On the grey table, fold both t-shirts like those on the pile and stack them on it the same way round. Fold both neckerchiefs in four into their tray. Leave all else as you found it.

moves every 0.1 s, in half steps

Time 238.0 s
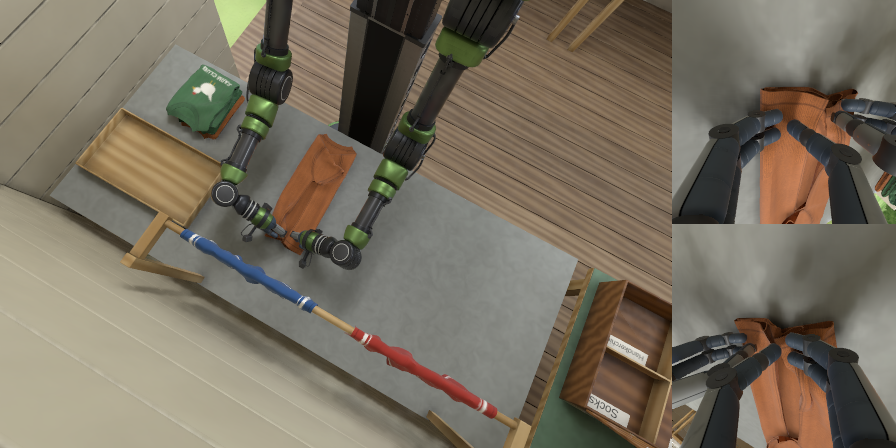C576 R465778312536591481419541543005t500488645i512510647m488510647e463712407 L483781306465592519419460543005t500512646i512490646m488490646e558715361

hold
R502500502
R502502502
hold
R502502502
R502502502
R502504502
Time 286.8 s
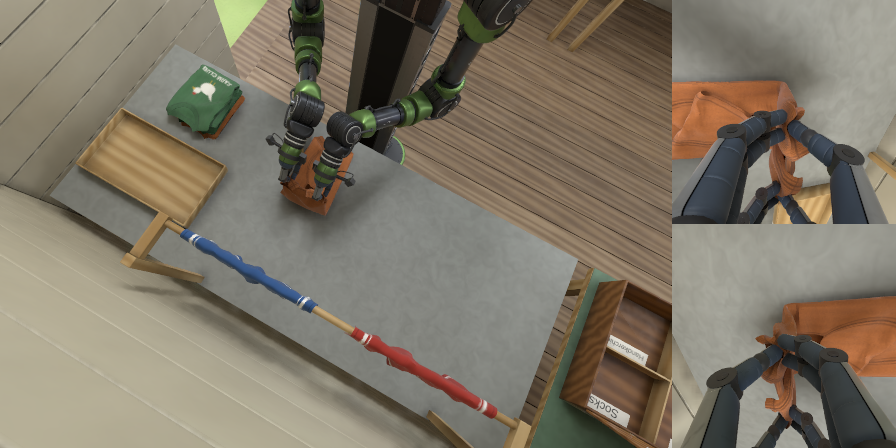C576 R475751353487596477546526585000t500490644i512502646m488503645e488722463 L500751340488597478454475415000t500513645i512495647m488496646e587722407

R542498590483500509500 L542498590481500509500
R542500590483500509500 L541500588483500509500
R543506588483500509500 L543506588483500509500
R543514588483500509500 L543514588483500509500
R543524586483500509500 L543524586483500509500
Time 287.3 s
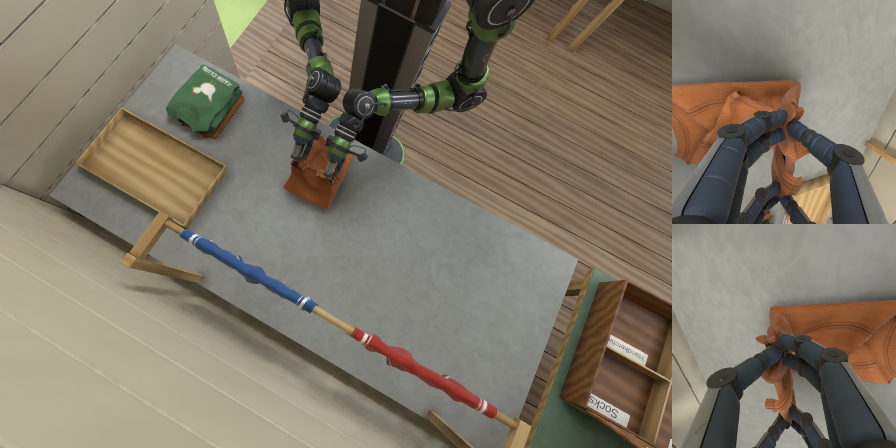C576 R483752370481592466544538581000t500490644i512502646m488503645e483719485 L508752357483593466457462418000t500512644i512495647m488496646e606719411

R541532584483500509500 L543532584483500509500
R538538581483500509500 L540538580484500511500
R535544575483498509500 L537544575484502511500
R532550568483498509500 L534550567485502509500
R528552558485500507500 L528552558485500509500
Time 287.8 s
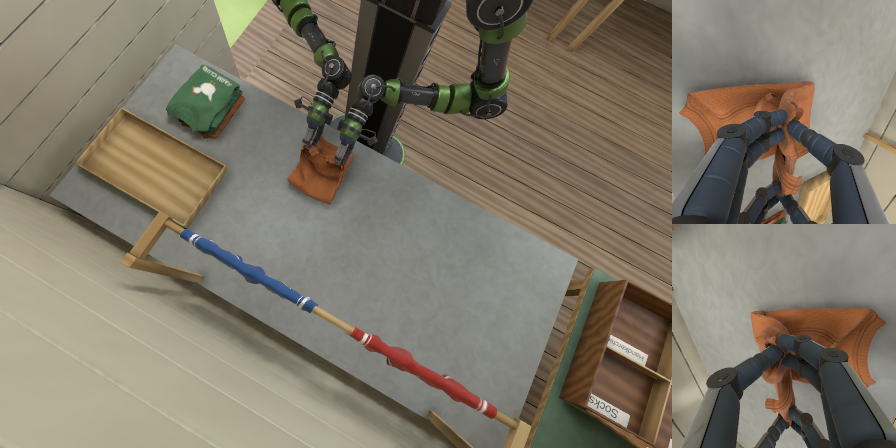C576 R490760385476587456541550577000t500490644i512502646m488503645e468713496 L515760371477587456459451423000t500512644i512495647m488496646e620715402

R522548547487500506500 L524548545489500506500
R516540534490500504500 L518538533491500506500
R512526520 L512526520
hold
hold
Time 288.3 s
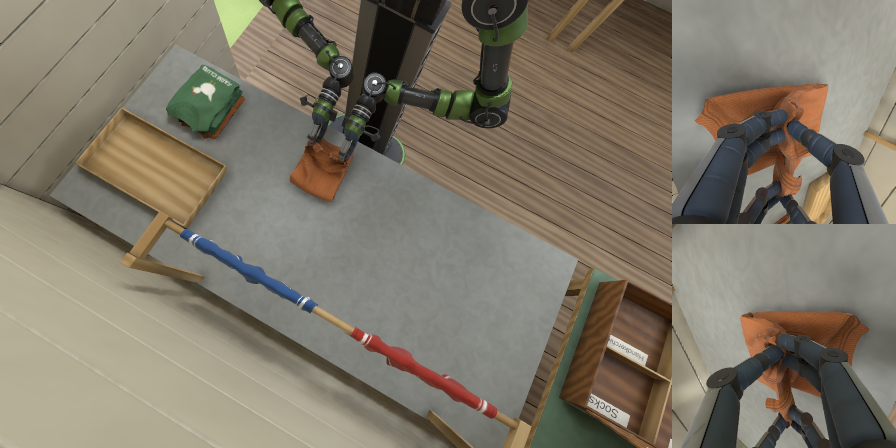C576 R492766390474584452539555574000t500490644i512502646m488503645e459711494 L518766376474584452460446426000t500512644i512495647m488496646e621714395

Lm500518490
R500500502
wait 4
R500500500
hold
L500500500
R500500500
hold
hold
R503506504498500502500 L503506504498500500500
R503514508496500503500 L505514507496498503500
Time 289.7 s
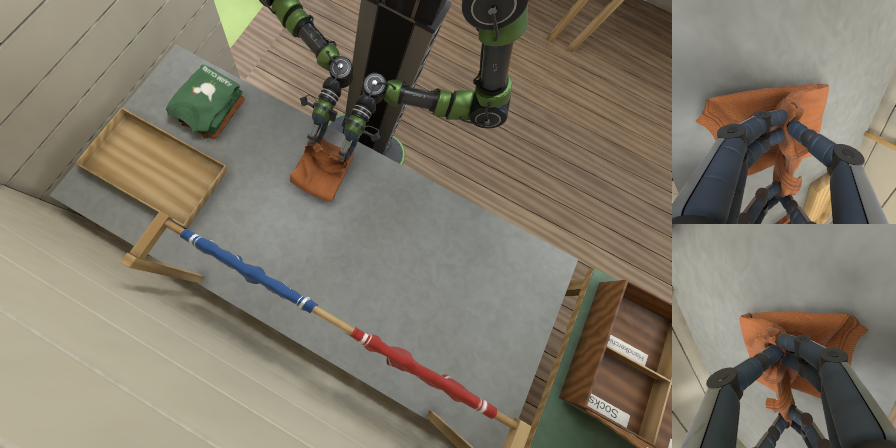C576 R492767390474584452539555574000t500490644i512502646m488503645e459711494 L518766377474584452460445426000t500512644i512495647m488496646e621714395

R506526511494498503500 L508526513494498503500
R509534515494496503500 L509536517494496503500
R507542517 L507542519494496503500
R507544515496496501500 L507544519
R504540513498496500500 L507540515498496500500
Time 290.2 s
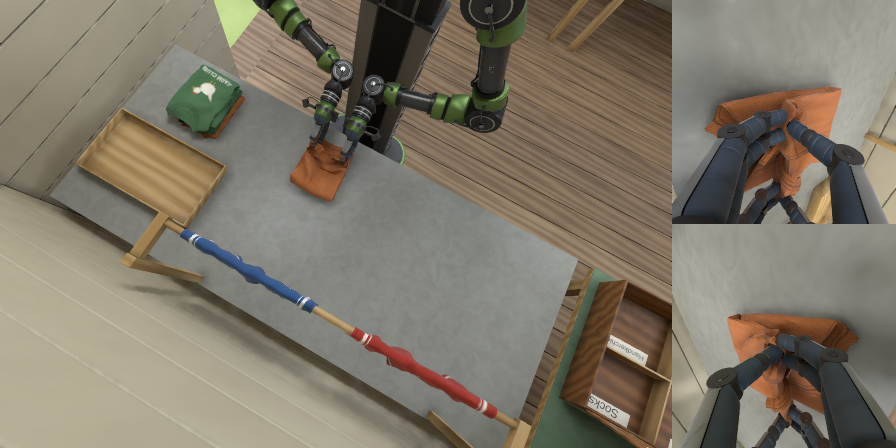C576 R494774393474582449537558573000t500490644i512502646m488503645e456711491 L519773380474582449463442427000t500512644i512495647m488496646e618715392

R504532510 L506532511
R503520506 L503520508
hold
hold
hold
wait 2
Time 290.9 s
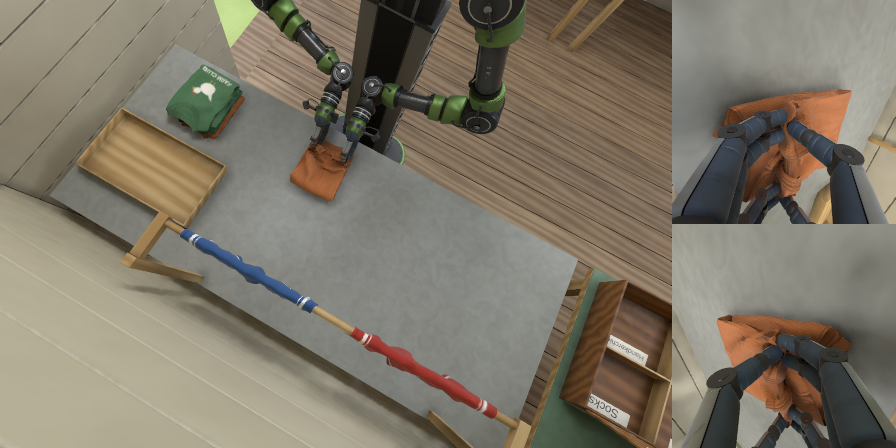C576 R494777393474582448536558573000t500490644i512502646m488503645e455711490 L520777381475582448464442427000t500512644i512495647m488496646e616715391

hold
Rt500520490i500486492m500488494 Lt500480490i500516491m500515492
R500500502502500500500t500506496i500500497m500501498 L502498502t500492496i500502497m500502497
R502498502t500490500i500516500m500515501 L503498504502500500500t500507501i500486500m500486500
R503496504t500484502i500520501m500520502 Lt500513501i500481500m500481500
R503496504504500497500t500483503i500521502m500519502 L503496504504500499500t500516502i500482500m500481500
R503494504t500491501i500511501m500510501 L503496504504500499500t500509501i500490500m500490500
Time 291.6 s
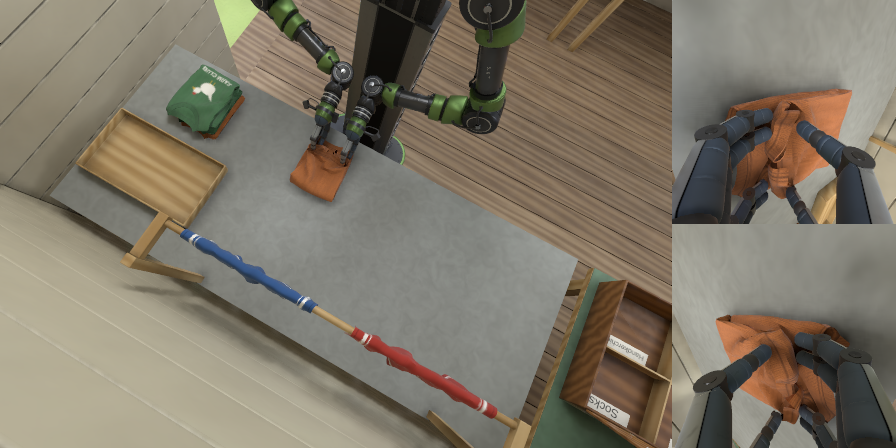C576 R494777394475582449537557574030t500476646i512522647m488523647e455711490 L520776381475582449464443426030t500524645i512477646m488477646e616715391

R503494504504498497500t500497500 L503496504504500499500t500503500
R503496504504498499500 L503496504504500499500
R503496504 L503496504
R500498502502500500500
R500498502 Li500501500
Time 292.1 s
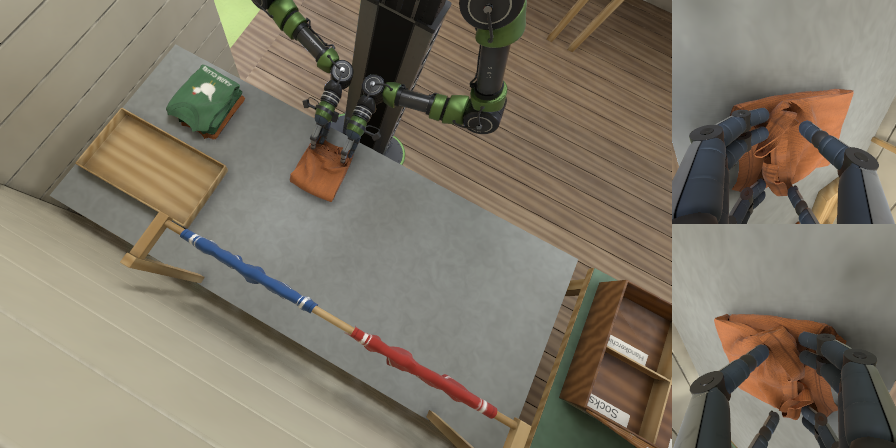C576 R495776394476584451537555575033t500475645i512524647m488524647e455711491 L520776382475584451463445425033t500525645i512476646m488476646e617715391

hold
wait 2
R503498504504500497500 L503500504506500497500
R505498507509500494500 L504500510509500494500
R508498513515500491500 L507500515515500491500
R509500519519500491500 L509500519518500489500
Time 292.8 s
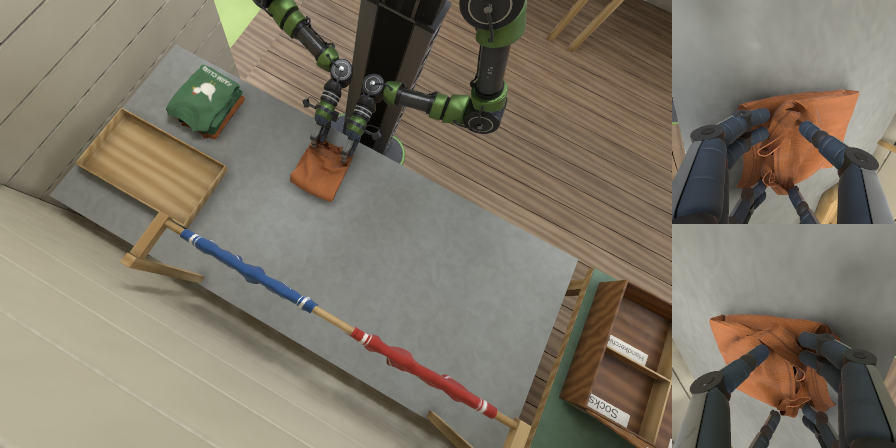C576 R495776396478587455538550578033t500475645i512524647m488524647e455711491 L521776383478587455462450422032t500525645i512476646m488476646e617715391

R512502524519500491500 L512500524519500491500
R513502528515500493500 L513502526515500491500
R515504530511500494500 L515504530511500494500
R516504532508500497500 L515506530
R516506532506500497500 L516506532506500497500
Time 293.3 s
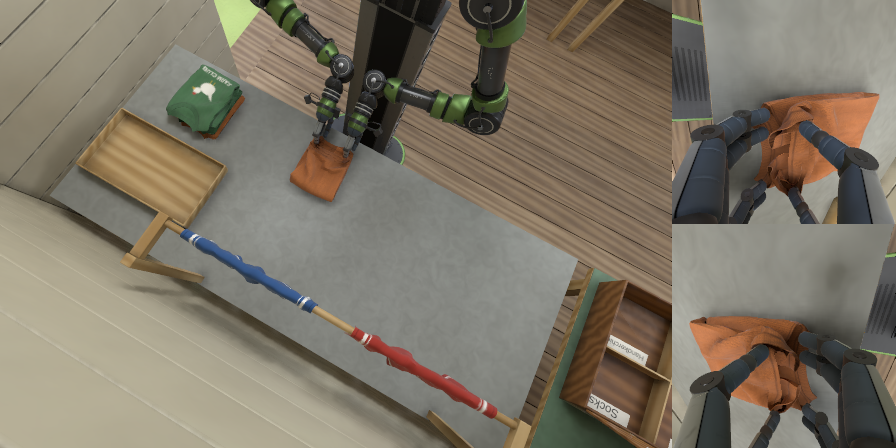C576 R498777401482591463540541582033t500475645i512524647m488524647e453710491 L524777388482591463460458418032t500525645i512476646m488476646e618715390

R516506532 L516506532
R515506530 L515504530
R513504528 L513504528
R512502522 L510502523
R509502519 L509502519
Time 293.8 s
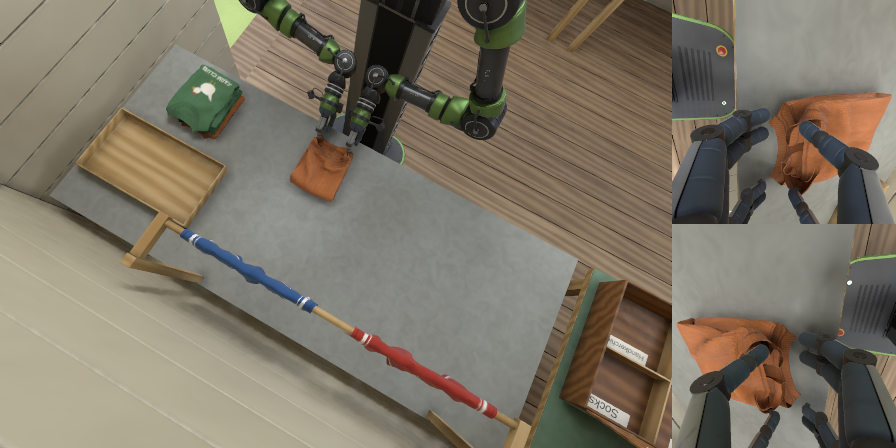C576 R500777406482591464540540582033t500475645i512524647m488524647e448709486 L526778394482591464459460418032t500525645i512476646m488476646e616715386

hold
hold
hold
hold
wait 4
R500486500 L500486500i500499500m500499500
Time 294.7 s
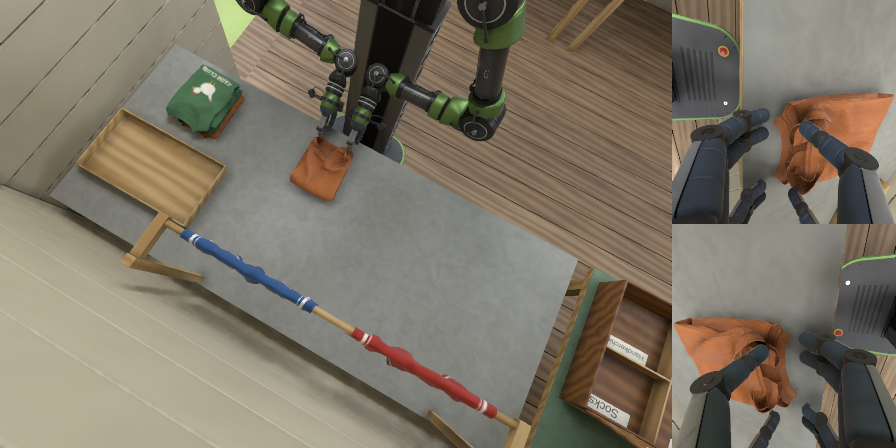C576 R501778407482592464540540582033t500475645i512524647m488524647e447709484 L527778395482592464459460418032t500525645i512476646m488476646e615715385

R500470500502502500500 L500470500502498500500
R499450494504502499500 L499450494504500499500
R495438485506502497500 L493438485506500499500
R483434462508502497500 L483434460508502497500
R471436440509504494500 L469436436509502494500
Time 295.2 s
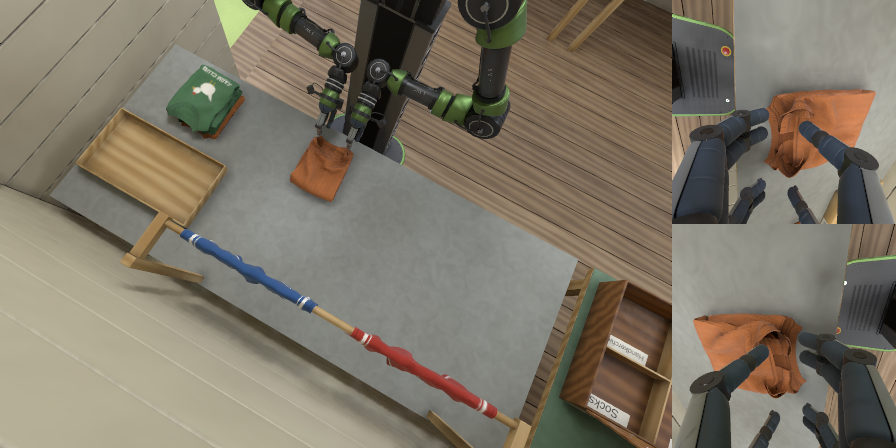C576 R500768405483593467542537583033t500475645i512524647m488524647e448709488 L525768392483593467459463417033t500525645i512476646m488475646e618714386

R460452422513504494500 L461452415513502494500
R456470410515504491500 L456470406517504491500
R451486403519502491500 L453486401519504491500
R450492399520502488500 L450494397521504490500
R446496396522502488500 L450496395521502490500
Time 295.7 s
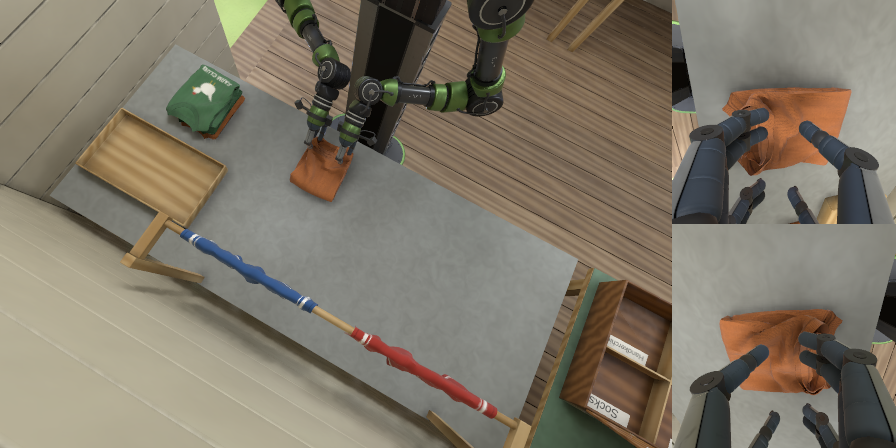C576 R492764388489597480546523586033t500475645i512524647m488524647e472714495 L517764374490597479455477414033t500525645i512476646m488475646e618716405

R446498396522502486500 L449498393523502490500
R446504398524502486500 L450504395524502488500
R449512401526502485500 L450512397526504485500
R452520409526502485500 L453522404528504485500
R456528418526502485500 L457528414526504487500
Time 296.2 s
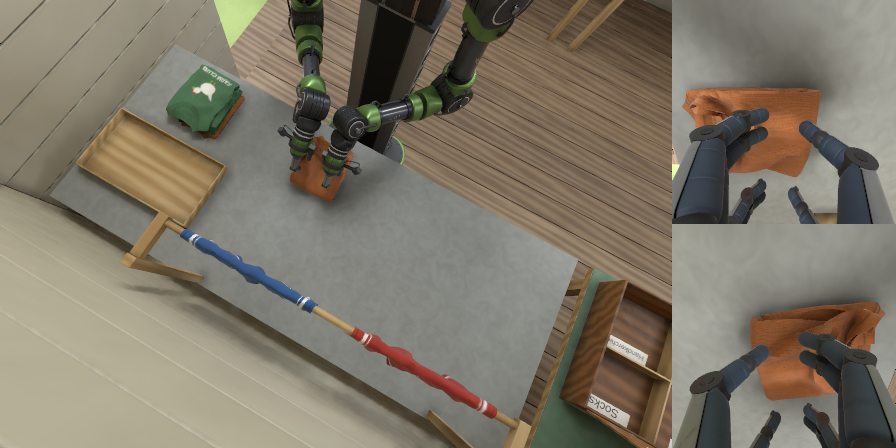C576 R482766369498600497548504587033t500475645i512524647m488524647e487721474 L508766355498600497452496412033t500525645i512476646m488475646e596721410

R464528433522502488500 L466530431522502488500
R473526450517502491500 L475526449517502491500
R485516470 L485516470
R492508487504500497500
hold
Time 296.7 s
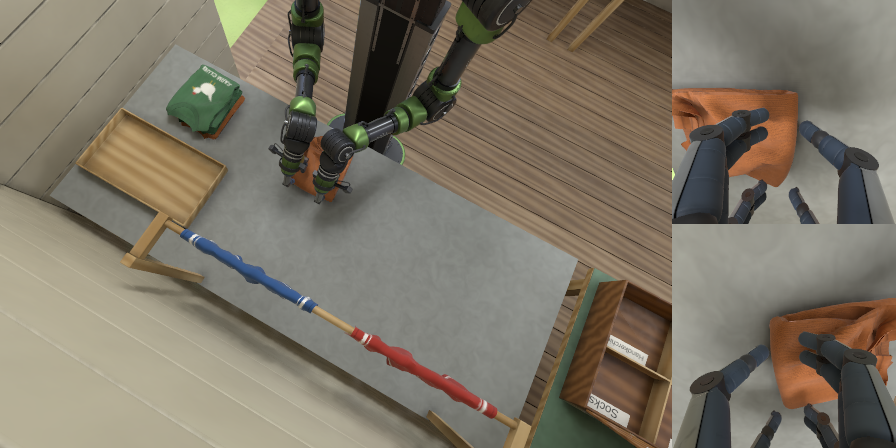C576 R478770361503600506549493587033t500475645i512524647m488524647e488722459 L503770347503600506452507413033t500525645i512476646m488475646e583722405

hold
R500500500500500500500
hold
hold
hold
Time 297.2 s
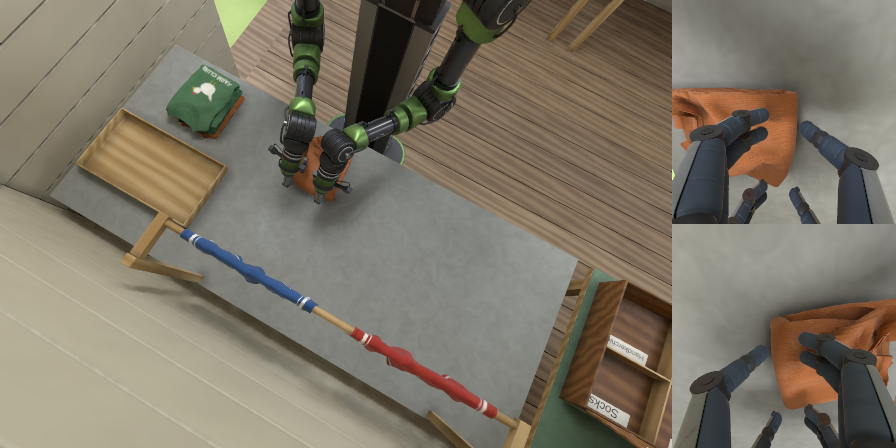C576 R478770361504600506549493587033t500475645i512524647m488524647e488722459 L503770347503600506452507413033t500525645i512476646m488475646e583722404

R502504502 L502504502
R502510502 L502512502
R502520500 L500522500
R502528500 L500528498
R502532498 L500534498
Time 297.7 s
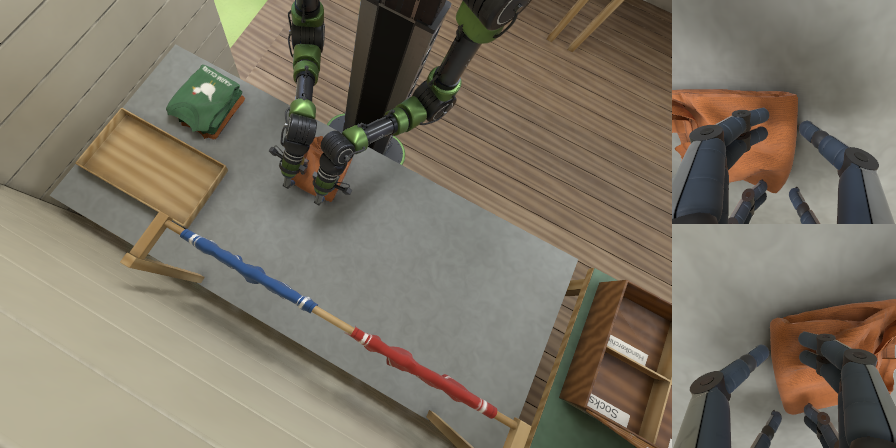C576 R478773360504600506549493587033t500475645i512524647m488524647e488722459 L503773347503600506452507413033t500525645i512476646m488475646e583722405

R502534498 L500534498
R500530498 L500532498
R500524500 L500524500
R500514500 L500514500
hold
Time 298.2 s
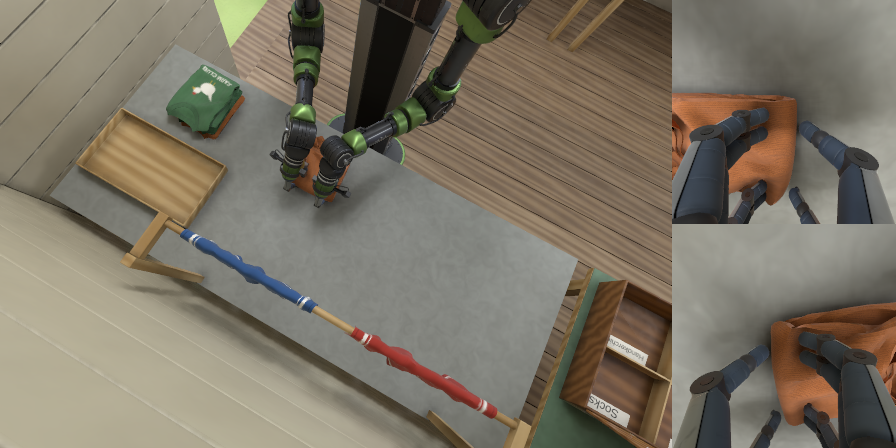C576 R478778360503600506549493587033t500475645i512524647m488524647e488722458 L503779346503600506452507413033t500525645i512475646m488475646e583722404

hold
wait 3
R502506502 L502506502
R502518502 L502520502
R502526502 L502526502
R500524502 L500524502
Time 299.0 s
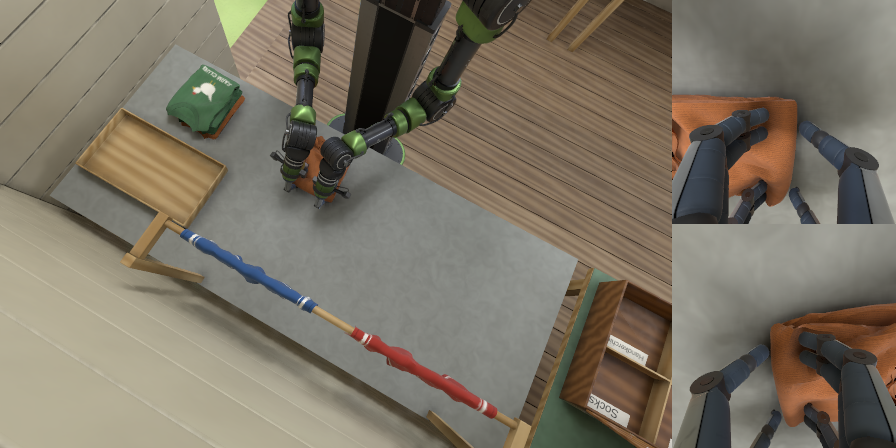C576 R478781360503600506549493587033t500475645i512524647m488524647e488722458 L503781346503600506452507413033t500525645i512476646m488475646e583722404

R500516502 L500516502i500500501m500500501
R500510502 Lm500500501
R500506502 L502506502m500500501
Ri500501500 L502504502
R500504502
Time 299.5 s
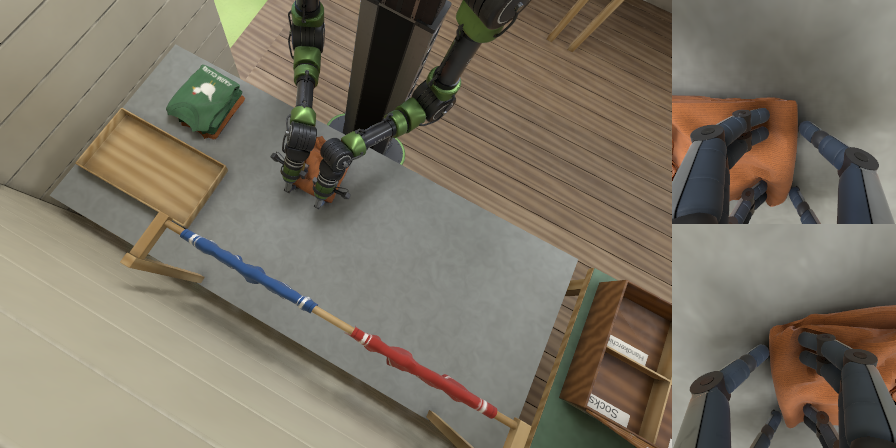C576 R478782360504600506549493587032t500475645i512524646m488524646e488722458 L503782346503600506452507413032t500525645i512476646m488476646e583722404

hold
Ri500501501
Ri500501501
Rm500501501 Li500499501m500499501
hold
R500504502
hold
Rt500503500i500498501m500497500 Lt500497500i500503500m500503500
R501504504t500505500i500496500m500495500 L503504504t500496500i500505500m500505500
R503504506i500495500 Lt500496500i500505500m500505500
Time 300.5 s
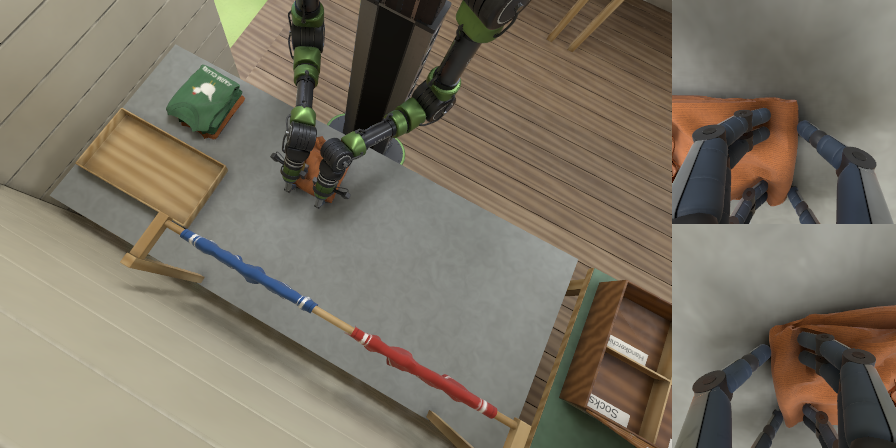C576 R478782360504600506549493587028t500478645i512523647m488523647e488722458 L503782347503600507452507413028t500523645i512478647m488478647e583722404

R503504506t500505500i500495500m500495500 L503502506t500496500i500505500m500505500
R503504506t500505500i500495500m500495500 L503504506t500496500i500505500m500505500
R503504506t500505500i500495500m500495500 L505504505t500496500i500505500m500505500
R503504508t500505500i500495500m500495500 L505504505t500496500i500505500m500505500
R503504508t500505500i500495500m500495500 L505504505t500496500i500505500m500506500
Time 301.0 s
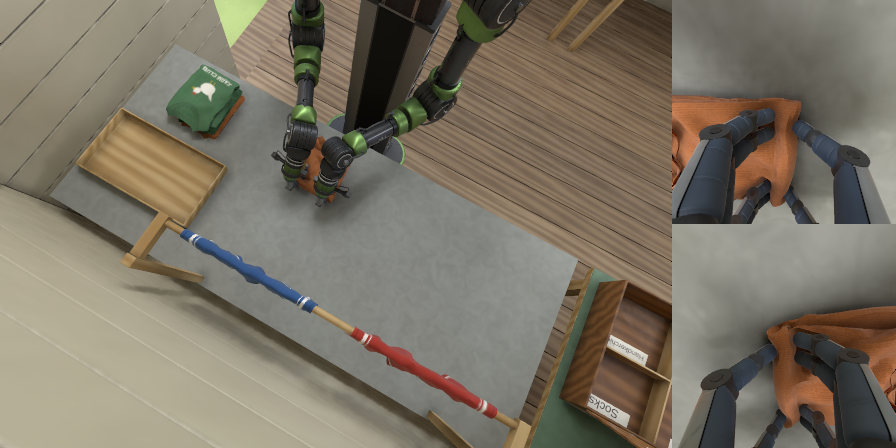C576 R479782361504600506549493587017t500484646i512518647m488518647e488722459 L504782347503600506452507413018t500518645i512483647m488483647e584722405

R503504508t500505500i500495500m500495500 L503504508t500495500i500505500m500506500
Rt500506500i500495500m500495500 L503506506t500495500i500505500m500506500
Rt500506500i500494500m500494500 Lt500495500i500505500m500506500
Rt500506500i500494500m500494500 L502504502t500495500i500506500m500506500
Rt500507499i500493499m500493499 Lt500495500i500506500m500507499
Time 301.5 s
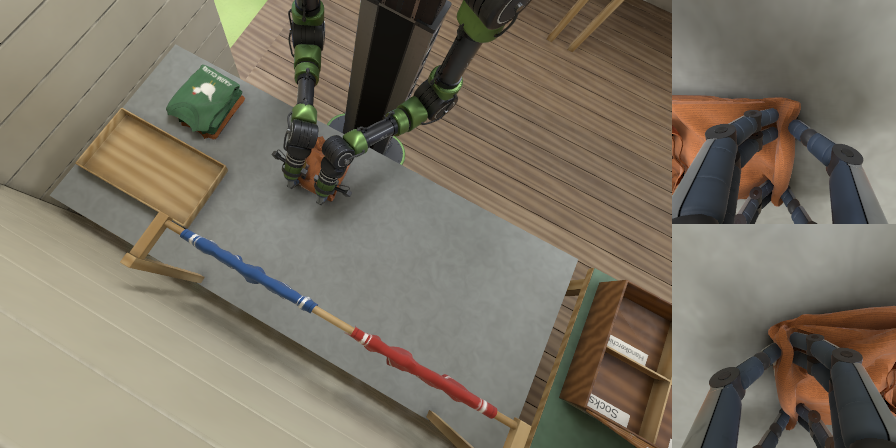C576 R479782362504600506549493587008t500490647i512514648m488514648e488722460 L504782348503600506452507413009t500513646i512486648m488488648e584722405

Rt500502499i500492499m500495499 Lt500496498i500504498m500505498
Rt500507497i500494498m500494498 Lt500485494i500513495m500513495
Rt500516492i500487494m500486494 Lt500477488i500519491m500519491
Rt500525487i500481491m500480491 Lt500475486i500520491m500521490
Rt500526485i500479490m500478490
Lt500478487
hold
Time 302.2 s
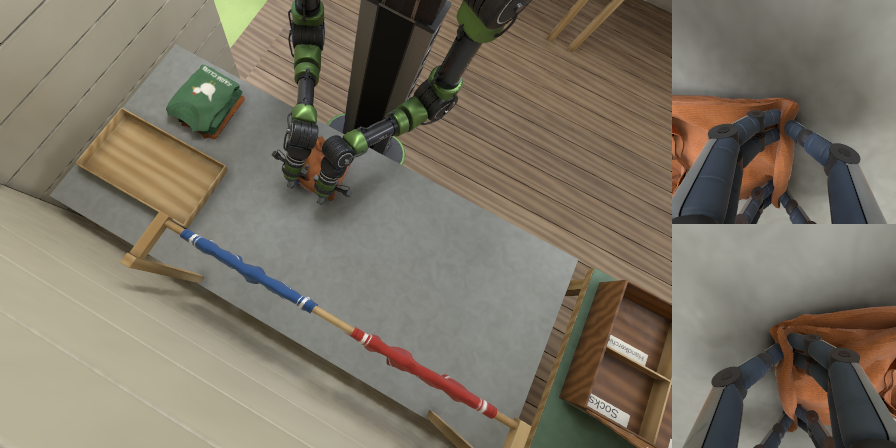C576 R479782361504600506549493587002t500493645i512511647m488512647e488722460 L504782348503600506452507413001t500508644i512489646m488491647e584722405

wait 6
R501496504 L502494502
R501484504498500502500 L502482502496500501500
R501466504496500503500 L502464500494500501500
R501448504494500503500 L500446500492500501500t500478488
R500430502493500505500 L500430500492500503500
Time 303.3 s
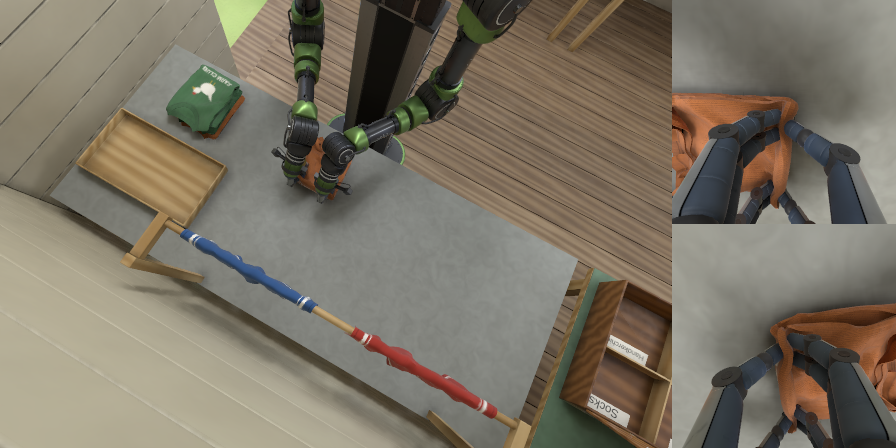C576 R479777362502600504549495587001t500493645i512511647m488512647e488722461 L504776348503600504452504413001t500508644i512490646m488491647e585722406

R498420500491500506500 L498420500490500504500
R497414496491500506500 L497414496491500506500
R495412495491500506500 L495412495491500506500
R492412491491500506500 L494412491491500506500
R492414489491500506500 L492414489489502506500
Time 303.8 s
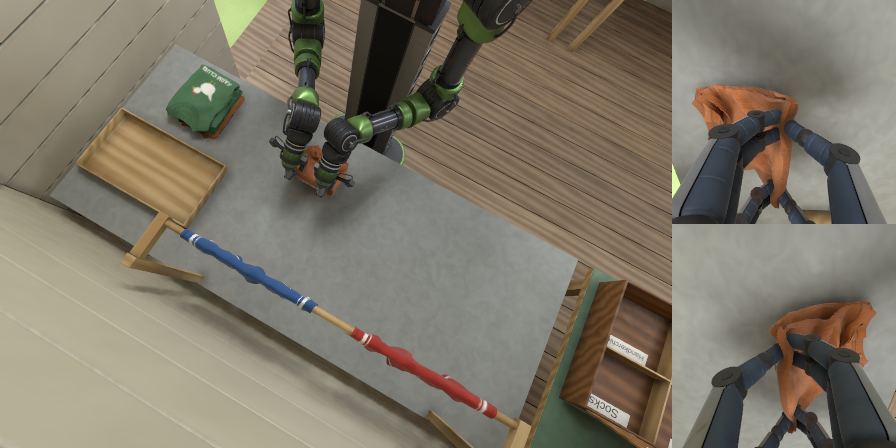C576 R478760360499600498549502587001t500493645i512511647m488511647e488722462 L503760347499600498452497413001t500508644i512490646m488491647e585722406

R491416485489500506500 L491414485489502506500
R489416484489500506500 L489416484489502506500
R486416480489502506500 L486416480489502506500
R484418476489502508500 L483418474489502506500
R483420472489502508500 L481418471489502506500
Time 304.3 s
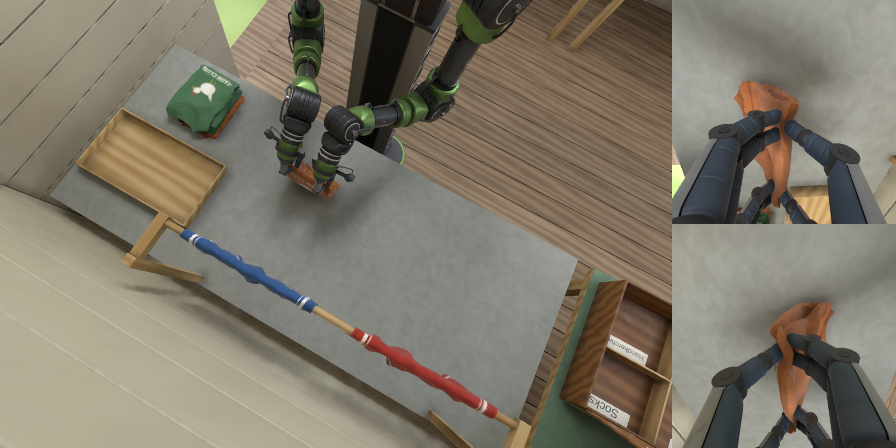C576 R475745356495599491549511586001t500493645i512511646m488511647e488722458 L500744342495599490450489414001t500508644i512490646m488491646e582722404

R483420470489502506500 L480420469489502506500
R480422469491502506500 L480422467489500506500
R480424467489502506500 L480426465489500506500
R478428465491502506500 L478428463491500506500
R477430461489502506500 L475428460489502506500
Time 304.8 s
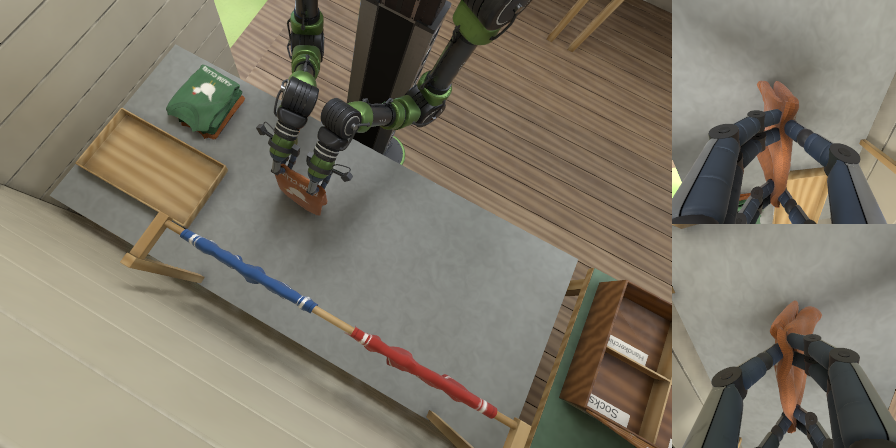C576 R471730349491598484550518585001t500493645i512511646m488511647e488722449 L496730335491598484451481415001t500508644i512490646m488491646e574722399

R475430460489502506500 L475432458491502506500
R472432456489502506500 L472432456489502506500
R472434454489502506500 L472434452489502506500
R469436450491502506500 L469436450489502506500
R472442452491502506500 L471442450491502506500
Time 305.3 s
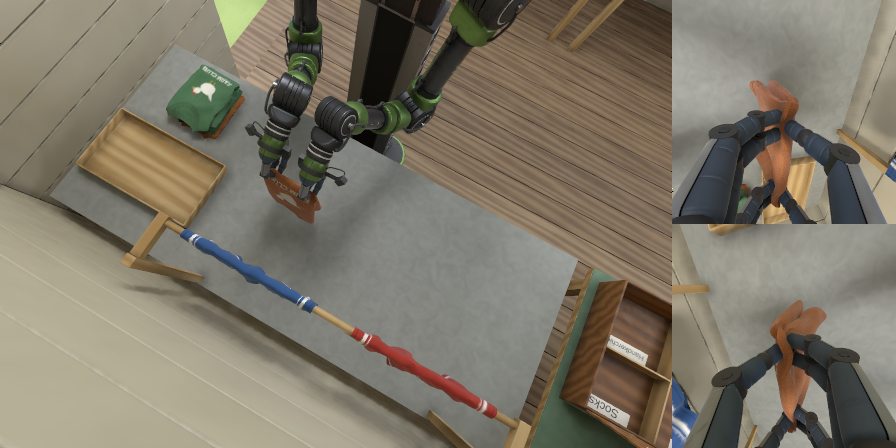C576 R466718340487597478550526583001t500493645i512511646m488511647e487720438 L490717326487597477450474417001t500509644i512490646m488491646e565720393

R472448454491500506500 L472448454491500506500
R477458461493500505500 L477458461492500503500
R481468471492500503500 L482466469492500503500
R489478482 L489478482
hold
